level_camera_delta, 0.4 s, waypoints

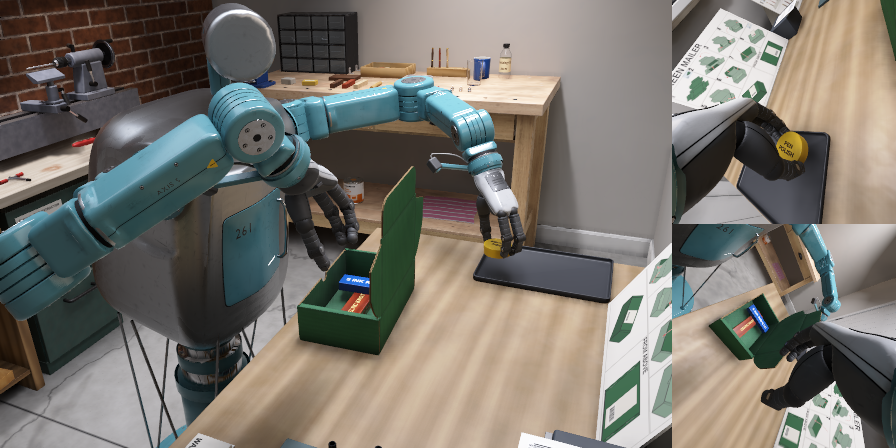R -16 342 707, 32 94 -13, 36 0 93, 62, tips 15 8 124, 21 85 125, 5 85 125. L 286 498 1019, 8 100 3, -35 0 94, 45, tips 15 -15 125, 21 -76 125, 4 -75 125. Base. Camera 563, -2 40 92, 100 4 0

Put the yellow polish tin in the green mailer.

R500500500500500500501t500500500i500500500m500500500 L474465518500501500485t501489499i500507499m500504499 B500500500
